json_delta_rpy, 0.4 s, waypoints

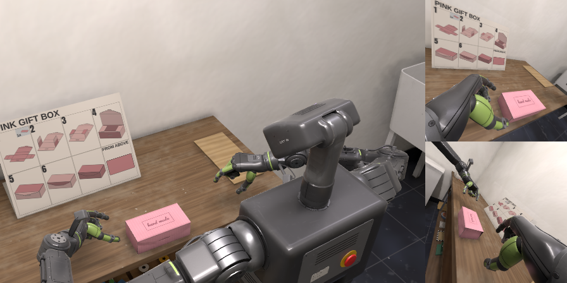R 413 -69 142, 27 42 -87, 48 72 50, 45, tips 15 6 125, 15 88 125, 6 44 74, -10 41 66, -22 39 59. L 448 303 118, -6 -82 -57, -100 8 0, 49, tips 15 -3 125, 15 -91 126, 6 -43 74, -10 -40 66, -21 -39 60. Base. Camera -503 637 1166, 66 -46 -60, -54 -84 5

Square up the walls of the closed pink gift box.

{"right": {"position": {"x": 1.1, "y": -0.7, "z": -0.7}, "rotation": {"roll": 0.1, "pitch": 0.0, "yaw": 0.0}, "thumb": {"thumb_x": -0.1, "thumb_y": 0.1, "thumb_z": 0.0}, "index": {"index_x": 0.0, "index_y": 0.1, "index_z": 0.0}, "middle": {"middle_x": 0.0, "middle_y": 0.0, "middle_z": 0.5}, "ring": {"ring_x": 0.0, "ring_y": 0.0, "ring_z": -0.6}, "little": {"little_x": 0.2, "little_y": -0.1, "little_z": 0.0}}, "left": {"position": {"x": 1.3, "y": 1.0, "z": 0.2}, "rotation": {"roll": -0.2, "pitch": 0.2, "yaw": -0.1}, "grip": 0.52, "thumb": {"thumb_x": 0.0, "thumb_y": 0.3, "thumb_z": 0.0}, "index": {"index_x": 0.0, "index_y": -0.2, "index_z": 0.0}, "middle": {"middle_x": 0.0, "middle_y": 0.1, "middle_z": -0.3}, "ring": {"ring_x": -0.1, "ring_y": -0.2, "ring_z": 0.1}, "little": {"little_x": -0.6, "little_y": -0.5, "little_z": 0.0}}, "base": {"forward": -0.1, "left": 0.0, "turn_left": 0.0}}
